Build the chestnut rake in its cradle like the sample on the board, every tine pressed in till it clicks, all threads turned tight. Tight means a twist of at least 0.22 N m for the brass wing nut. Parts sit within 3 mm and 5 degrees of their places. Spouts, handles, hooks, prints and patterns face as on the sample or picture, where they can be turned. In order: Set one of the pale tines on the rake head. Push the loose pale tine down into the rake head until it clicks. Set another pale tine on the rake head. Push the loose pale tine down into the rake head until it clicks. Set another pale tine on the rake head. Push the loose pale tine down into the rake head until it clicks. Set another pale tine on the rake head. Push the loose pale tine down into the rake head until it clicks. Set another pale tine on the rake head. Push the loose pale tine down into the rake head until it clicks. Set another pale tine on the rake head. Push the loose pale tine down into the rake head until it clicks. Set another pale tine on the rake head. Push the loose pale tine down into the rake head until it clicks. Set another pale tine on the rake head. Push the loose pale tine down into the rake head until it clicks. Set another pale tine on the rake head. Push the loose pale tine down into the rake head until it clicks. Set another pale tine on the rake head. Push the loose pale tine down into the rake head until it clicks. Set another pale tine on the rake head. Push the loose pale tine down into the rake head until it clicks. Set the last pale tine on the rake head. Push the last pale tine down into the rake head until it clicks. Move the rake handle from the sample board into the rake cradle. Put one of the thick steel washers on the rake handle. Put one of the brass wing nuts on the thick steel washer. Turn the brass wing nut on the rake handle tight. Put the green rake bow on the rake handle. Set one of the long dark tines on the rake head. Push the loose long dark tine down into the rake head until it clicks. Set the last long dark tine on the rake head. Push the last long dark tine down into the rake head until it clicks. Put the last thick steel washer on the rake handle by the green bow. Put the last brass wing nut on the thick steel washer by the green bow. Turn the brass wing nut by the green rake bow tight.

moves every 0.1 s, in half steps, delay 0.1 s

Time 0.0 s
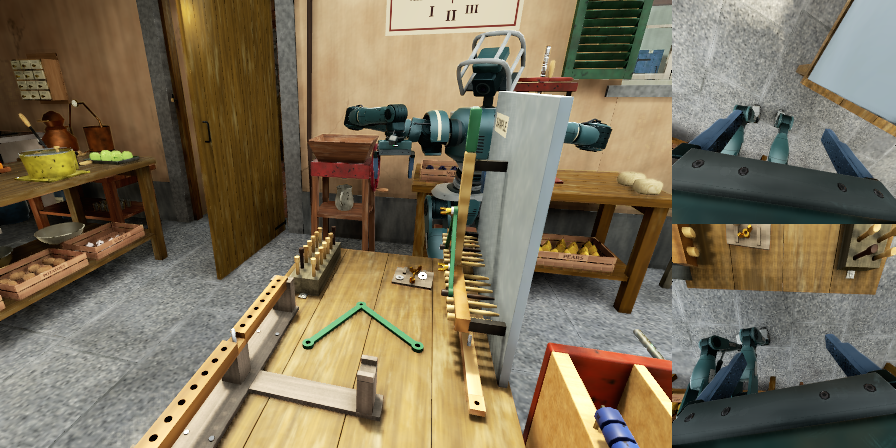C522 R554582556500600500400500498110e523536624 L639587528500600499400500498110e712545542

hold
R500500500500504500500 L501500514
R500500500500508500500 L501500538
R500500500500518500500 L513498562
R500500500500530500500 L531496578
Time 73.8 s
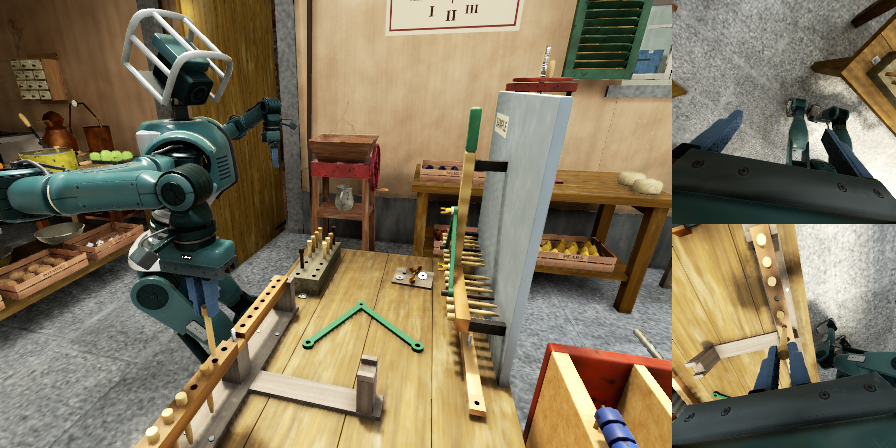C522 R450594375500600500403500524014e376546389 L442577596501600500524500403110e392548646

R500524500
R500526500
R500532500
R500538500e502510499
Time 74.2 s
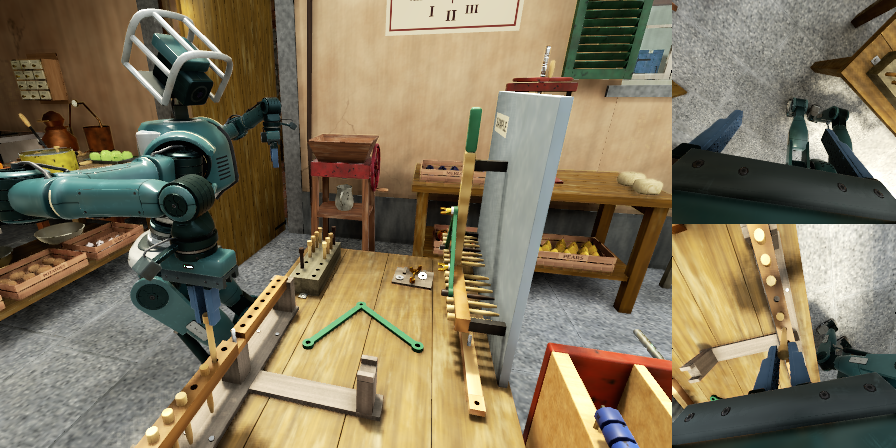C522 R450601375500600500403500524014e376547389 L442577596501600500524500403110e392548646

R500540500e502510499
R501536502500500500510e504510498
R500522500500500500509
hold
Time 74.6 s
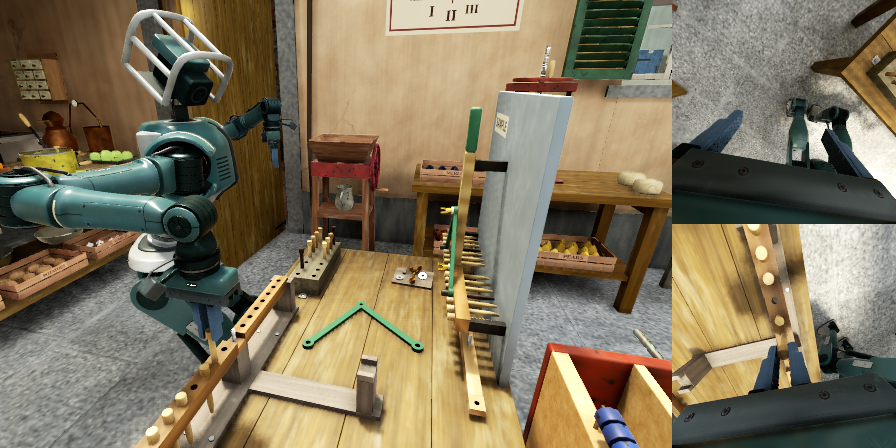C522 R451608375500600500403500524021e376549388 L442577596501600500524500403110e392549646

R500500500
R500496500
R500484500
R500470500
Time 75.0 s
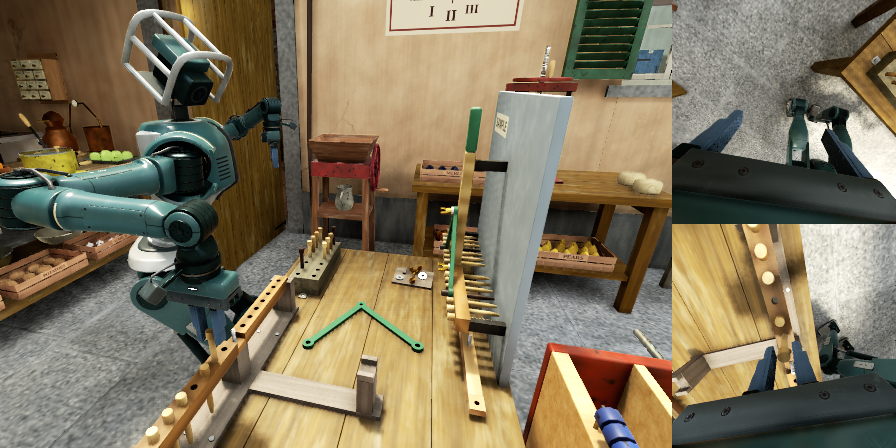C522 R451608375500600500403500524023e376548388 L442577596501600500524500403110e392549646

R500462500
R500464500
R500478500
hold
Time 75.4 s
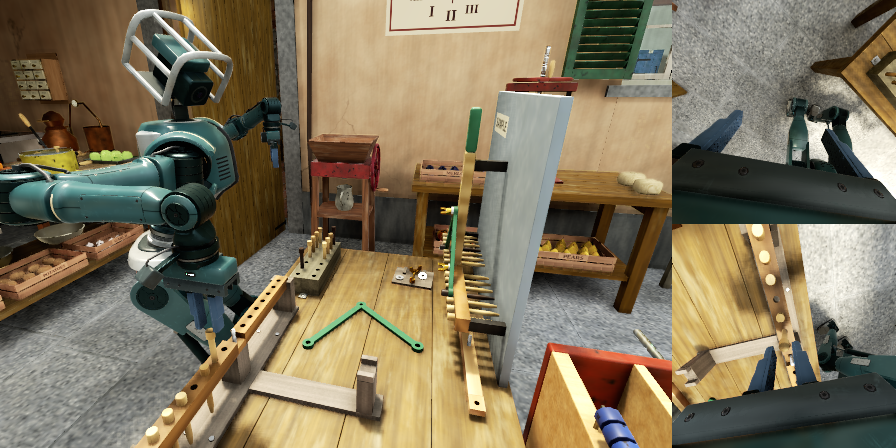C522 R451600375500600500403500524023e376547389 L442577596501600500524500403110e392549646

hold
R500500500500500500477
hold
hold
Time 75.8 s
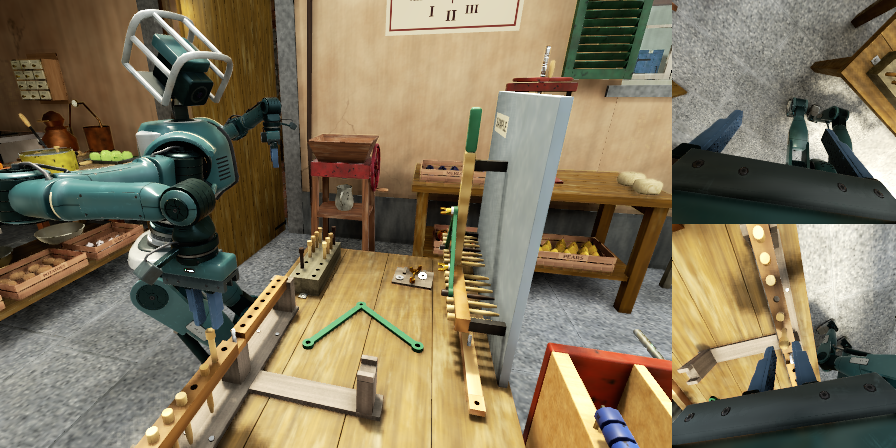C522 R451600375500600500403500524016e376547389 L442577596501600500524500403110e392549646

hold
hold
hold
R500504500
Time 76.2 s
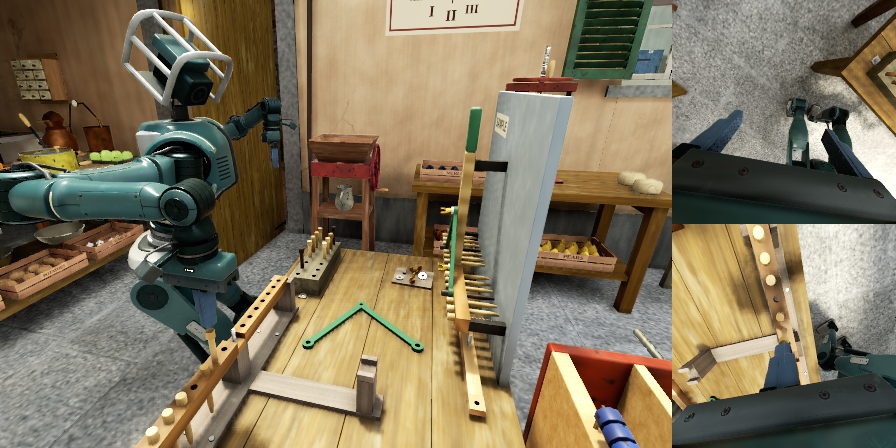C522 R451600375500600500403500524000e376547389 L442577596501600500524500403110e392549646

R500520500
R500540500e502510499
R500552500e504512498
R500558500e505512497
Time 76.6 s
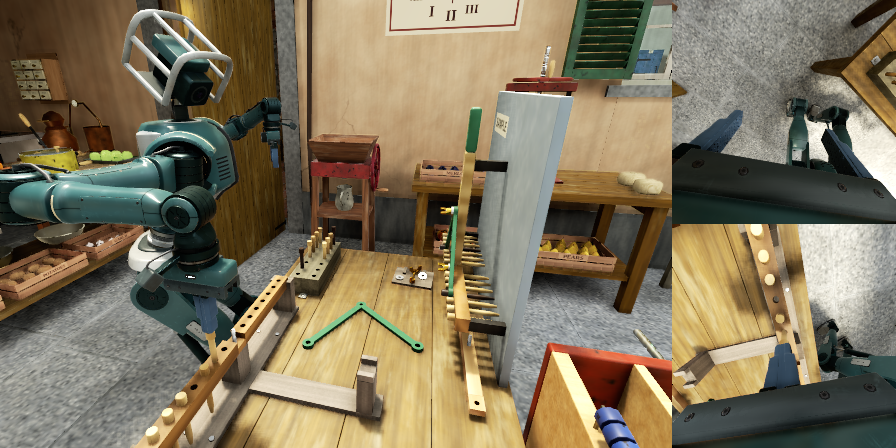C522 R451605375500600500403500525000e376548388 L442577596501600500524500403110e392549646

R500564500e501512497
R500562500e507512496
R500550500e505508497
R499540498
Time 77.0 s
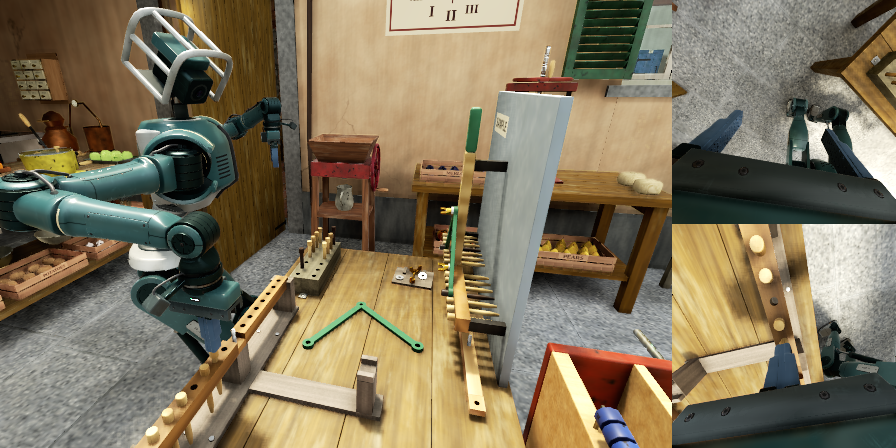C522 R451616375500600500403500524000e377550388 L442577596501600500524500403110e392548646

R499530498
hold
hold
R500504500
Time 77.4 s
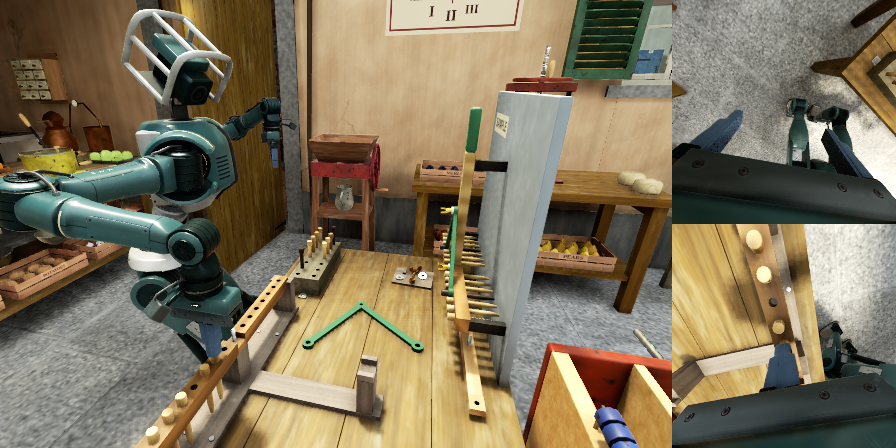C522 R451616375501600499403501524000e377550388 L442577596501600500524499403110e392548646

R502478508501500502534
R510452533e498494501
R516438566e502496499
R523458589e512498494
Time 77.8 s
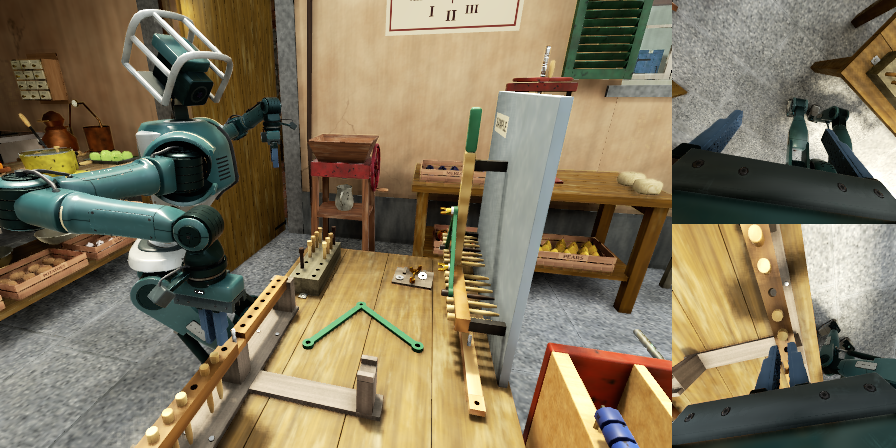C522 R453607384500600499403500524026e377549388 L442577596501600500524500403110e392548646

R526486599
R527498605
R526500608
R526500608e561506478
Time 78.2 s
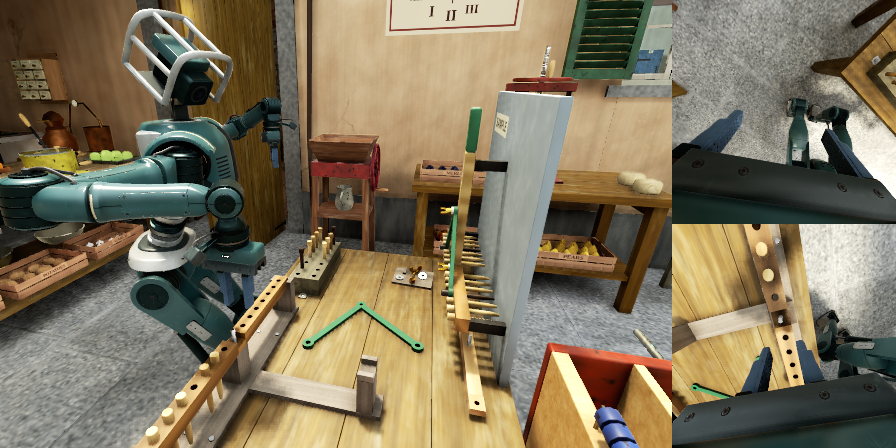C522 R458606404500600499403500524034e385547385 L442577596501600500524500403110e392548646

R527500605e576512477
R527500605e591510481
R527502605
R526502608
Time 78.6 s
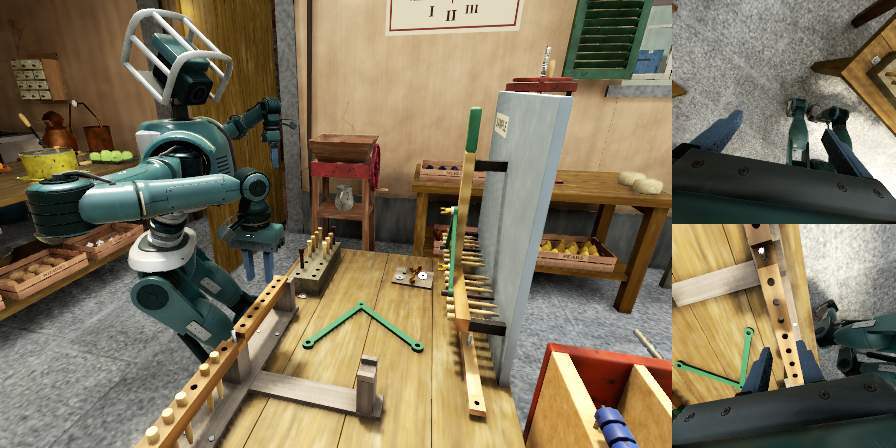C522 R464606430500600499403500524034e404550380 L442577596501600500524500403110e392549646

R527498607
R527500605
R527500605
R526500608e643514544
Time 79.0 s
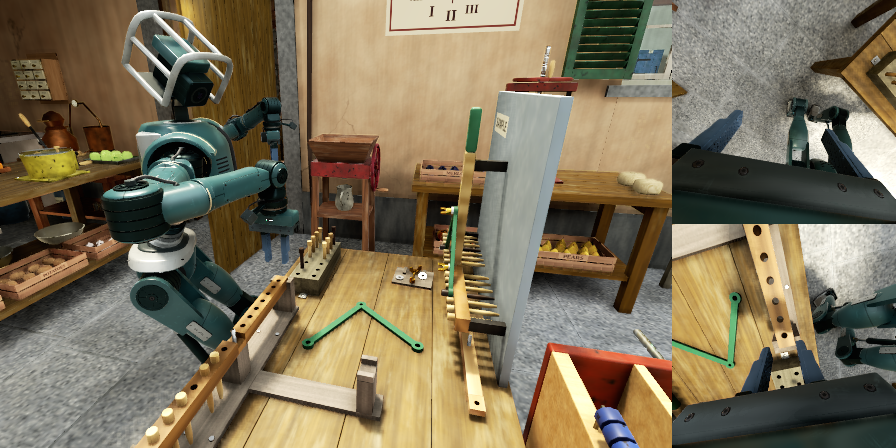C522 R469606453500600500403500524034e433552383 L442577596501600500524500403110e392549646

R526500608e640506559
R527502607e627504570
R527502607e618510582
R526500608
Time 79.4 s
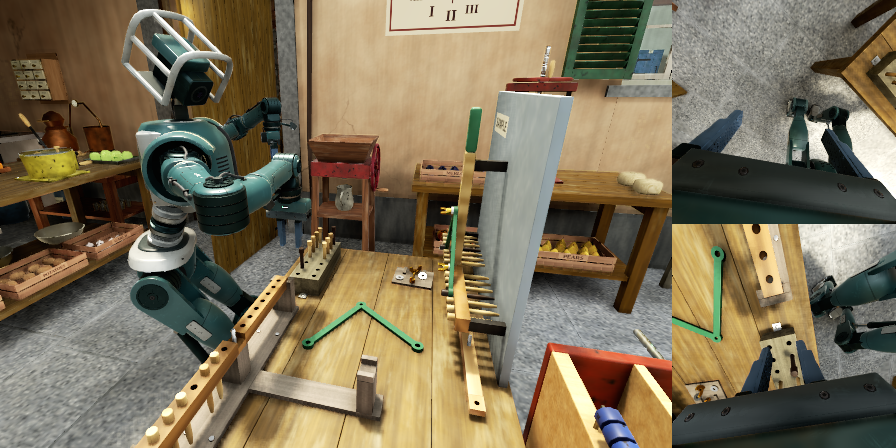C522 R474606473500600500403500525034e462554399 L442577596501600500524500403110e392549646

R525498606
R527498605
R526504604
R522514588
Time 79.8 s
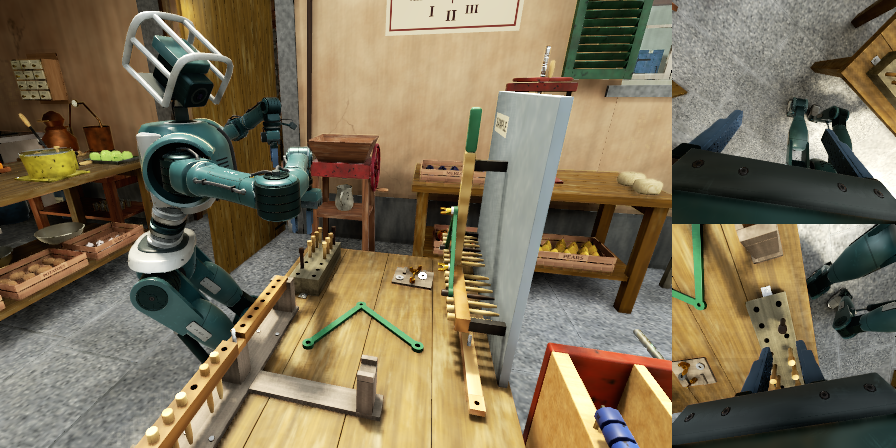C522 R479606495500600500403500525034e479556420 L442577596501600500524500403110e393549646

R516524566
R508538538
R505544518
R503530505
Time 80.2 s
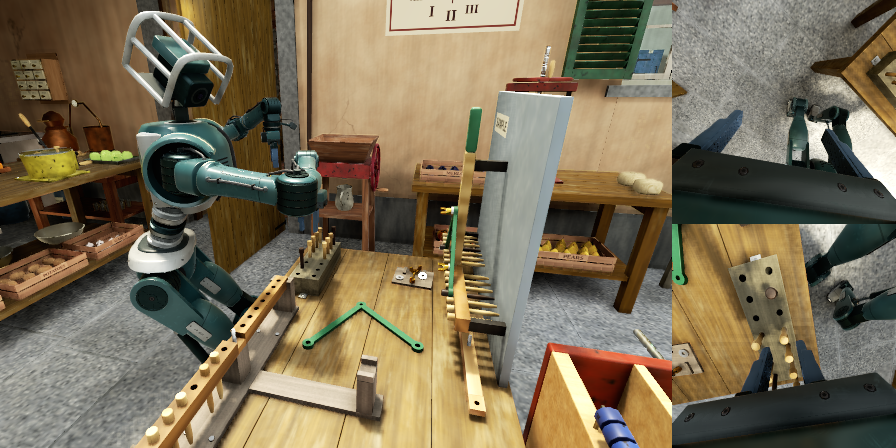C522 R482613505500600500403500525034e484560430 L442577596501600500524500403110e393549646

hold
hold
hold
hold
R500518500e497500499 Le493486499
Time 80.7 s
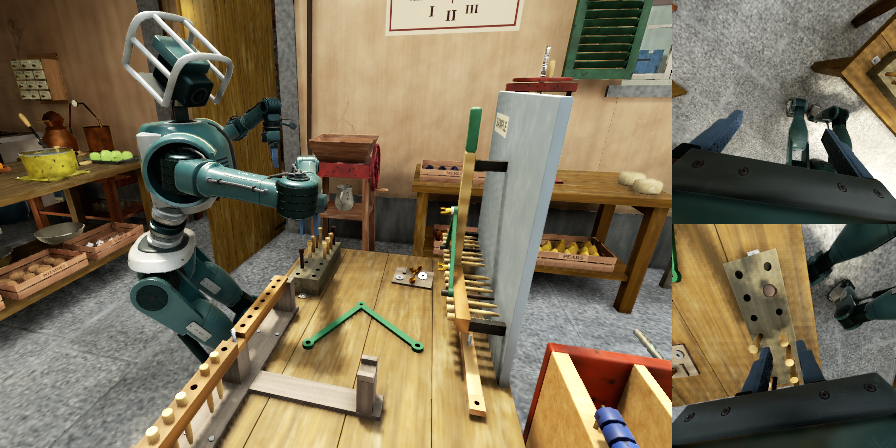C522 R482615505500600500403500524034e483560430 L442577596501600500524500403110e393549646

R500536500
R499544498
R499542498
R502524499
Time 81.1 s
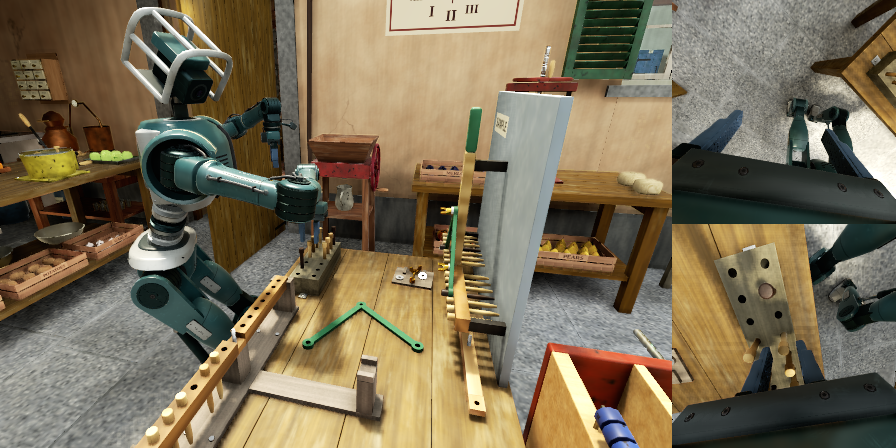C522 R482623505500600500403500524034e483563430 L442577596501600500524500403110e392547646

R500508500
hold
R500500500500500500466
hold
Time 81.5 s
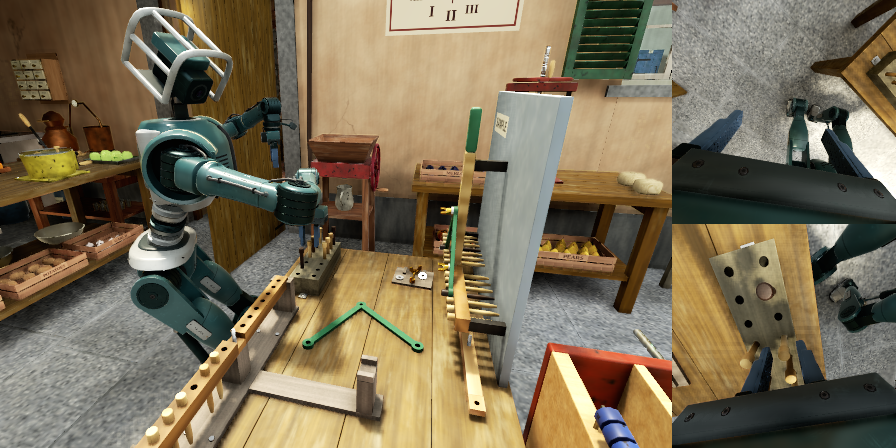C522 R482624505500600500403500524025e483564430 L442577596501600500524500403110e392547646

hold
hold
hold
hold
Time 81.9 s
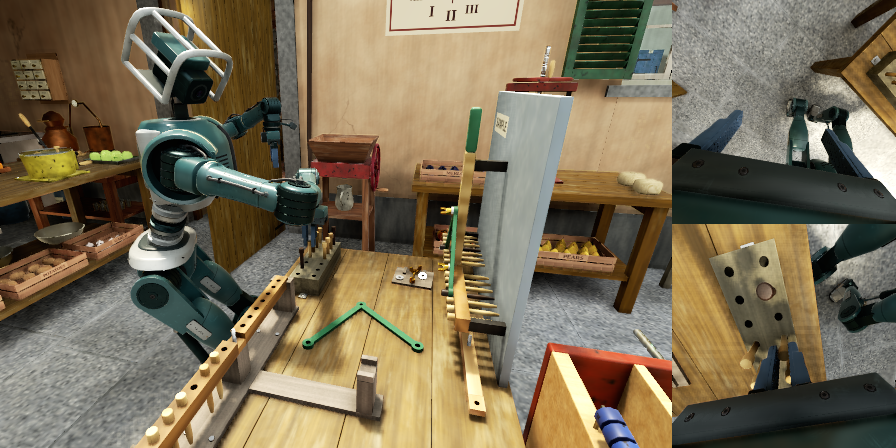C522 R482624505500600500403500525014e483564430 L442577596501600500524500403110e392547646

R500496500
R500472500
R500444500
R500416500
R499398498
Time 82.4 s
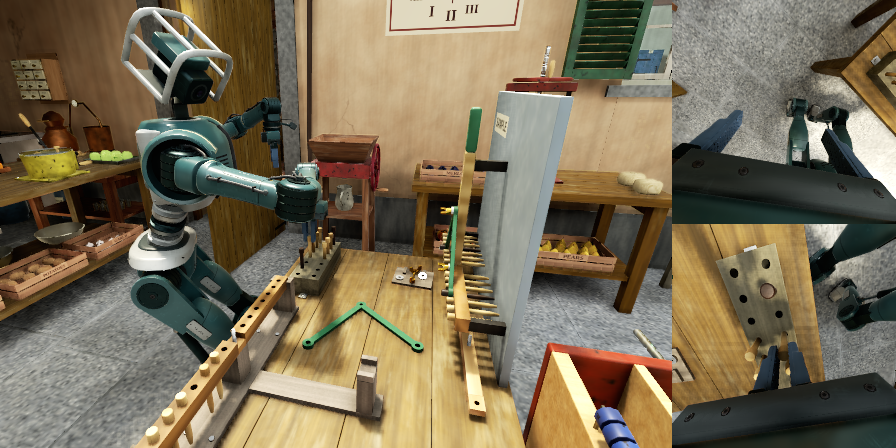C522 R482616505500600500403500525014e483559429 L442577596501600500524500403110e392547646

R495392485
R490400462
R484424434
R479452410
